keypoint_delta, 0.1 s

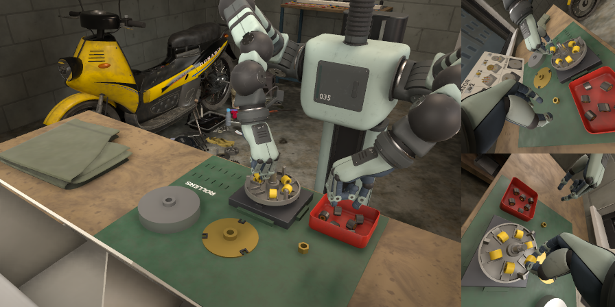R 67 423 666, -12 97 23, 41 26 -88, 3, tips 15 28 104, 15 50 105, 5 38 53, -8 37 47. L 206 391 521, 0 100 0, 99 0 -17, 14, tips 13 -21 105, 13 -58 106, 6 -36 62, -9 -34 55. Base. Camera 519, 0 49 87, 100 -1 0

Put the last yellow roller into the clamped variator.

R496512505505504487500500494t502514495i501486495m500500500r500500500 L500500500496500501505500499i500500500m500500500r500501499 B500500500
